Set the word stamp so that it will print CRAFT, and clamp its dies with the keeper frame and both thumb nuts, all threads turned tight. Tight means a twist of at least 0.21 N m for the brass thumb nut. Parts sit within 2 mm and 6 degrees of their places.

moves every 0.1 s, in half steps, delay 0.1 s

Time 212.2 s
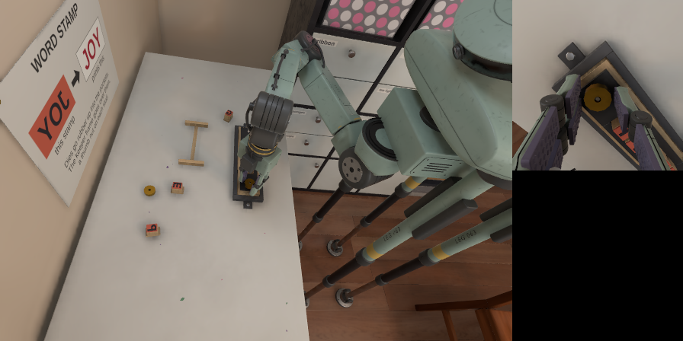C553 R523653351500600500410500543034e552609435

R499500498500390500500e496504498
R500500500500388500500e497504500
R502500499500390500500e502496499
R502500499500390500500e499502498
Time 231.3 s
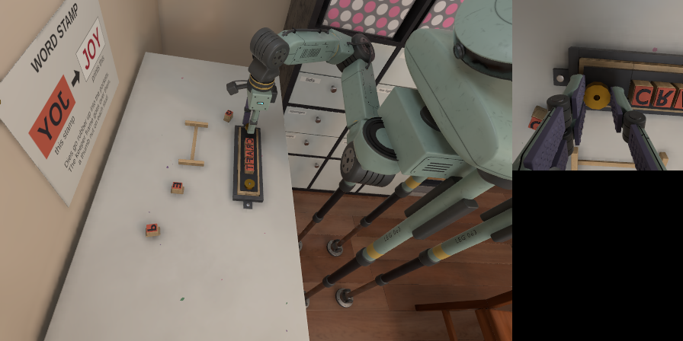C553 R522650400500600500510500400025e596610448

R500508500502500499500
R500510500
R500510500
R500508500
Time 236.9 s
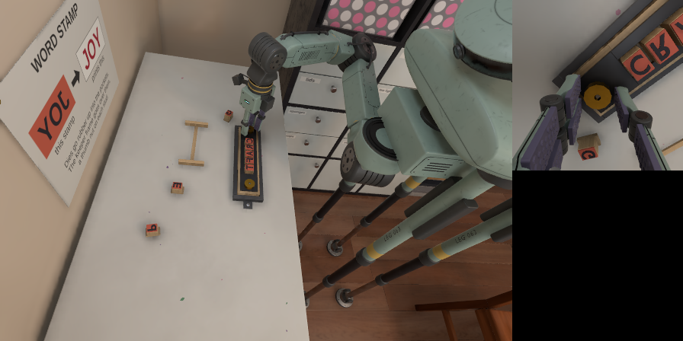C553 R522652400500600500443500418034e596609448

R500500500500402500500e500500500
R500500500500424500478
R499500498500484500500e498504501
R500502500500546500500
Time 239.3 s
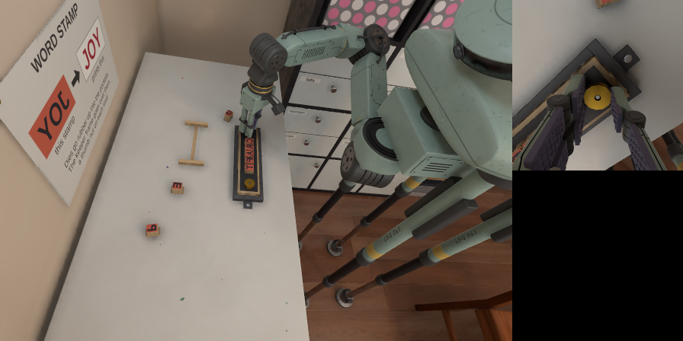C553 R522653400500600500580500560025e600600445

R500500500500614500500e497504502
R500500500500610500500e502494499
R500500500500598500500e502490496
R500500500501582502500e500502500
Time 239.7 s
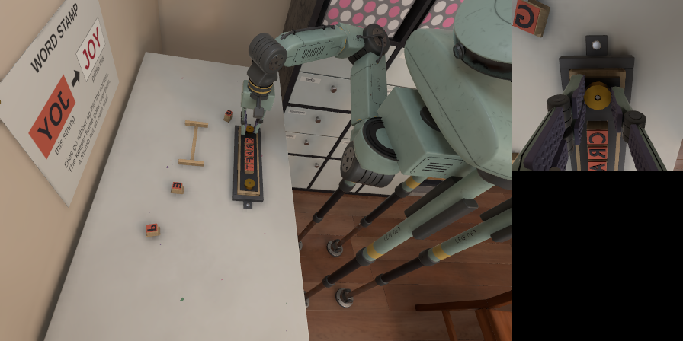C553 R522653400500600500599500485025e600599445

R500500500501550502500
hold
hold
R500500500500500500500
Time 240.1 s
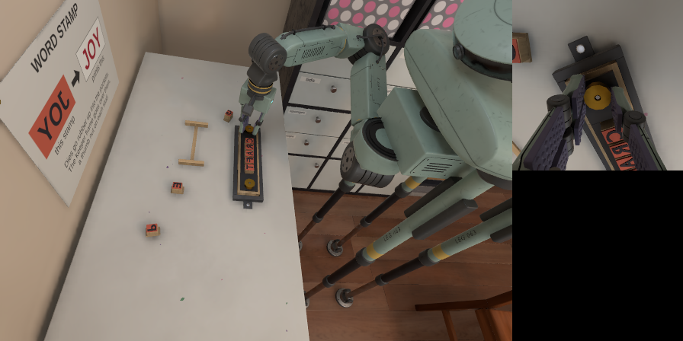C553 R522653400500600500593500464025e600600445

R500500500500494500510
R500500500500466500509
R500500500500434500500
R500500500500410500500
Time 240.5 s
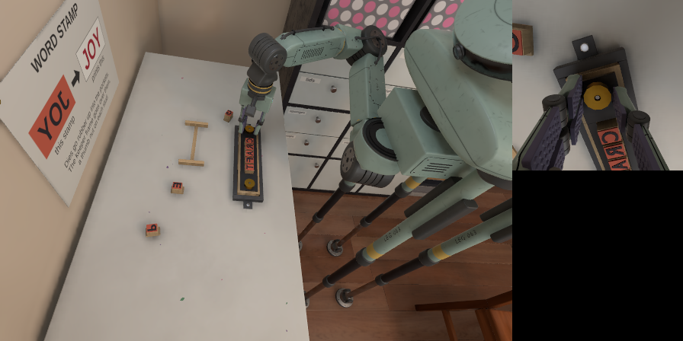C553 R522653400500600500599500488034e599604447

R500500500500396500500e484540512
R500500500500390500500e495514504
R500502500502388499500e502494499
R500502500502388499500e498502501
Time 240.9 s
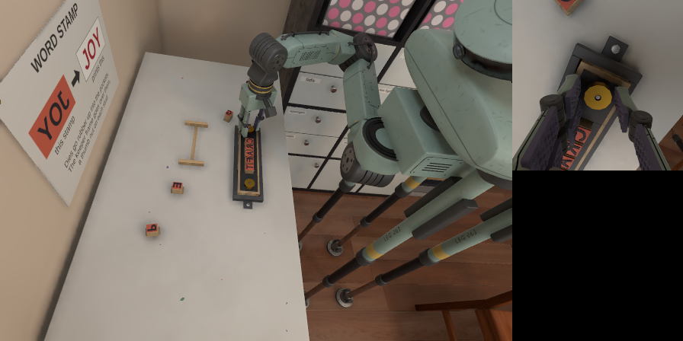C553 R522653400500600500584500554034e597609448

R500500500500388500500e498506501
R500500500500388500500e496508501
R500500500502388499500e499496498
R500500500502386499500e499496498
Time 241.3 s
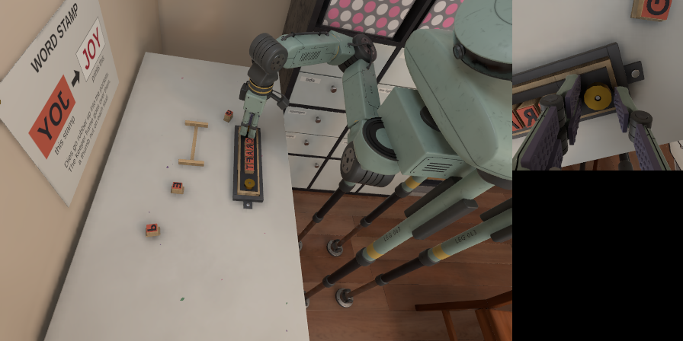C553 R522653400500600500506500600034e597609448

R498500501499390498500e499496498
R498500501499388498500e502494499
R499500498500388500500e501502502
R500500497500388500500e498504501
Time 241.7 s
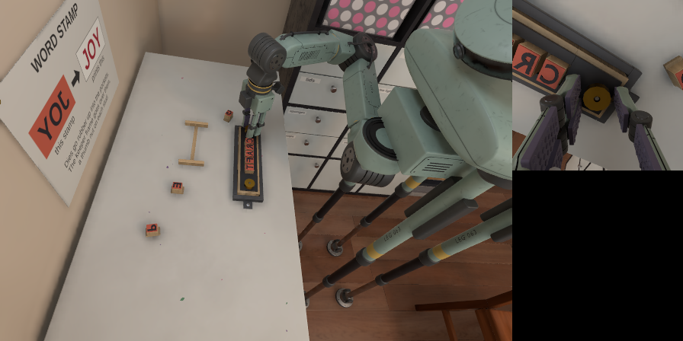C553 R522653400500600500431500572034e597609448

R500500500500388500500e496508501
R500500500502388499500e500496500
R500500500500386500500e500498500
R500500500500388500500e502496499
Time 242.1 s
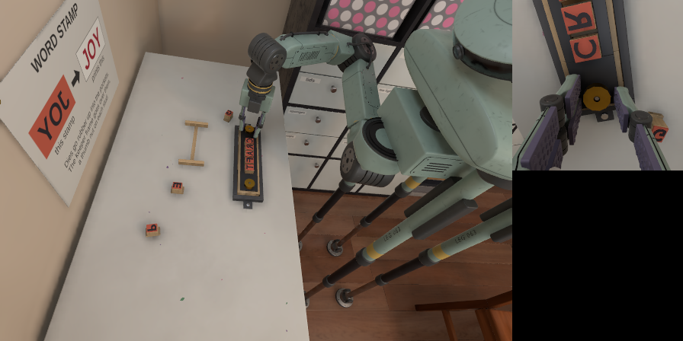C553 R522653400500600500400500497034e596609448

R500500500500388500500e502496499
R500500500500388500500e496500498
R500500500500386500500e500494497
R500500500500386500500e496508501
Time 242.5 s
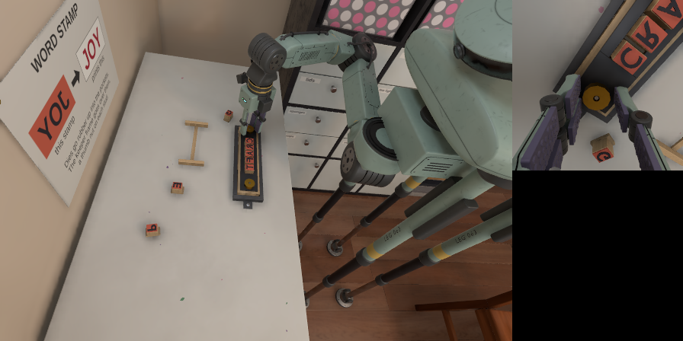C553 R522653400500600500434500425034e597609448

R502498499502388499500e501500502
R500500500500402500500e498504501
R500500500500424500478
R500500500500484500500
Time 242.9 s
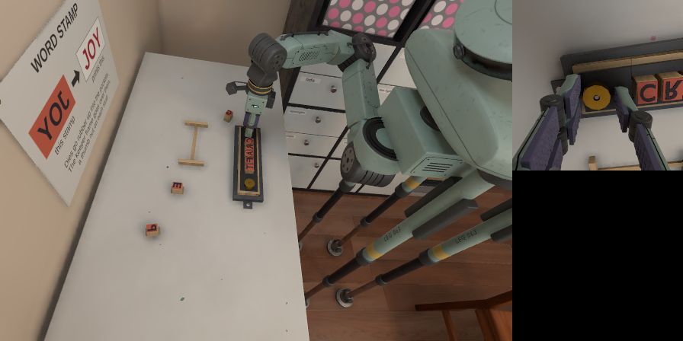C553 R522653400500600500501500400033e596611449

R500500500500548500500e509474493
R500500500500588500500
R500500500500606500500e519446482
R500500500500612500500
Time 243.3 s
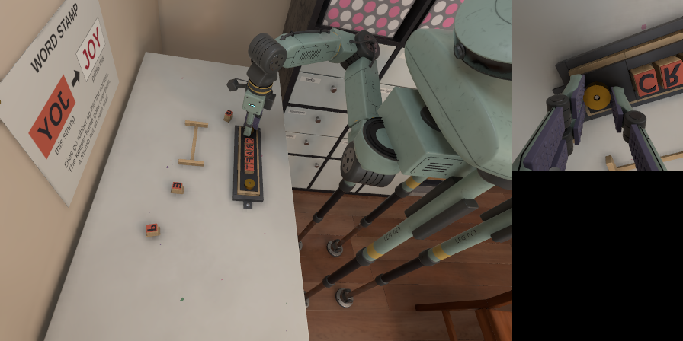C553 R522653400500600500450500414025e598604447

R500500500500614500500e510474490
R500500500500612500500e502498499
R500500500500610500500e502496499
R500500500501612502500e501502502
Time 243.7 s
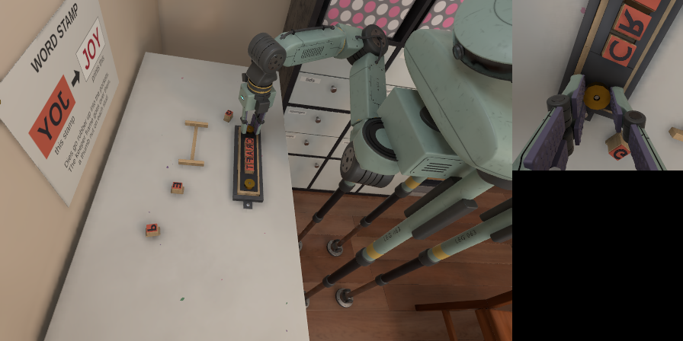C553 R522653401500600500402500479025e600600445

R500500500501614502500e502498499
R500500500498612501500e502500499
R500500500498612501500e500502500
R500500500500614503500e504498499
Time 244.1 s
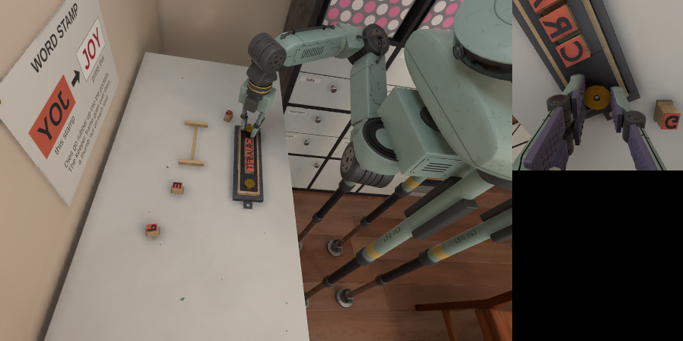C553 R522653401500600500420501560025e600600445

R500500500501610502500e500502500
R500500500501614502500e502498499
R500500500501612502500e499498498
R500500500501612502500e498508504
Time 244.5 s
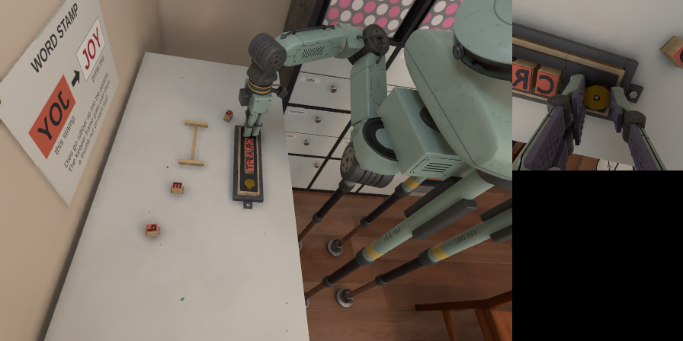C553 R522653401500600500489500599025e600600445

R500500500501614502500e498502501
R500500500500612500500e502498499
R502500499500610500500e500500500
R500500500500610500500e502494499
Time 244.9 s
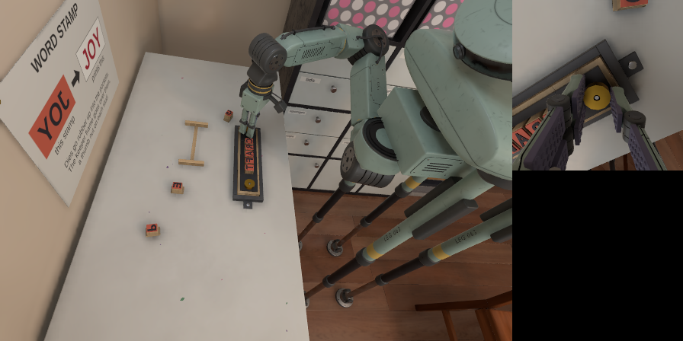C553 R522653400500600500567500575025e600600445

R500500500500612500500e500500500
R500500500501610502500e502498499
R500500500501610502500e500500500
R500500500500598500500
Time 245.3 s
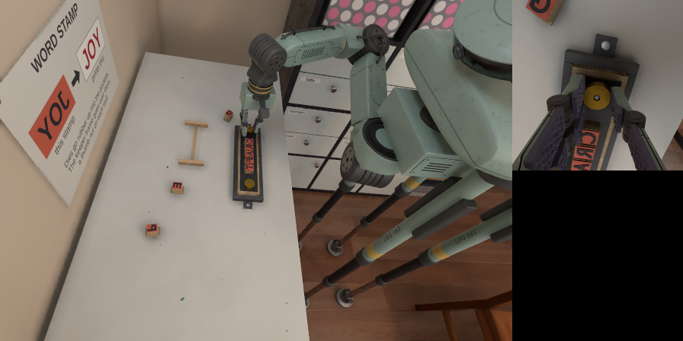C553 R522653400500600500600500503025e600600445

R500500500500578500510e502490496
R500500500501518502509
R500500500500452500500
R500500500500410500500
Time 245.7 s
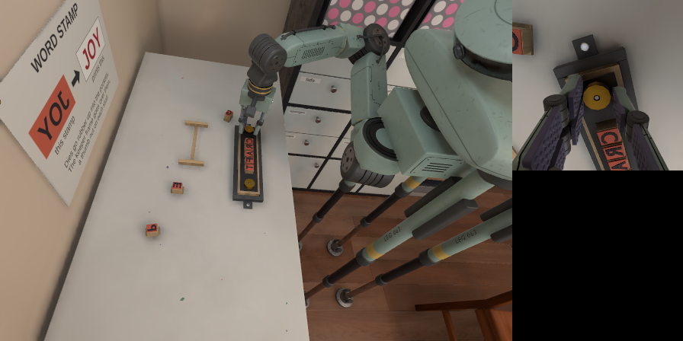C553 R522653400500600500599500487034e599602446

R500500500500394500500
R500502500500388500500e486532508
R500502500502388499500e494510502
R501500502502388499500e502496499
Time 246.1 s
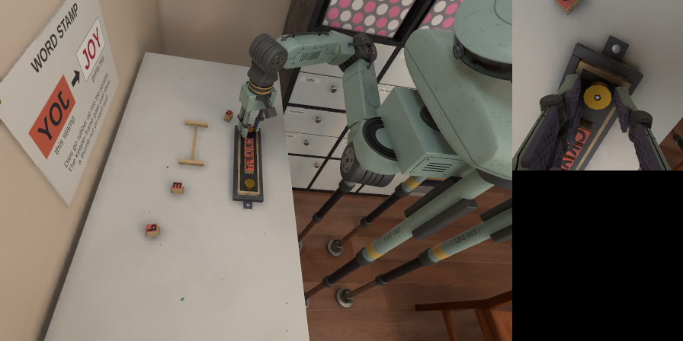C553 R522653400499600500578500563034e597609448

R498500501499388498500e500498500
R498500501499388498500e499496498
R500500500502388499500e496504501
R500500500503388500500e498504501
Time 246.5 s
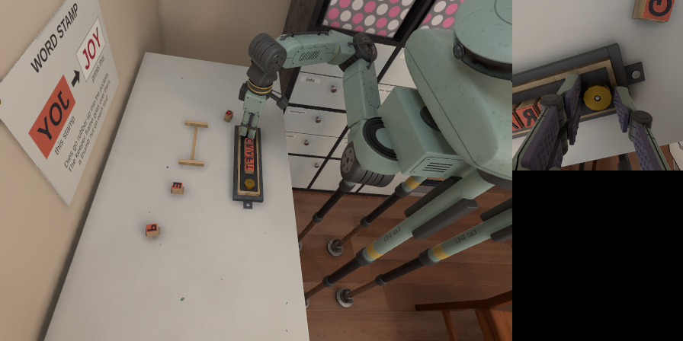C553 R522653401500600500507500600034e597609448

R499500498500388500500e502496499
R500500500499388498500e500500500
R500500500500388500500e500494497
R499500498500390500500e500498500
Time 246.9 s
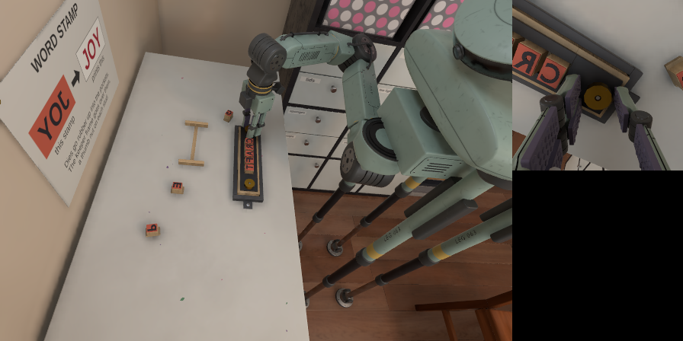C553 R522653400500600500430500572034e597609448

R500500500500388500500e500500500
R500500500500388500500e496506501
R500500500502388499500e496502501
R500500500500388500500e500494497
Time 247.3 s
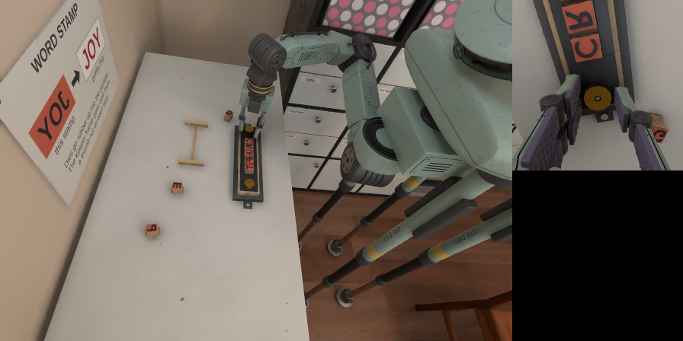C553 R522653400500600500400500497034e596610448

R500500500500388500500e500500500
R500500500500388500500e502496499
R499500498500388500500e499498498
R502500499500388500500e502498499
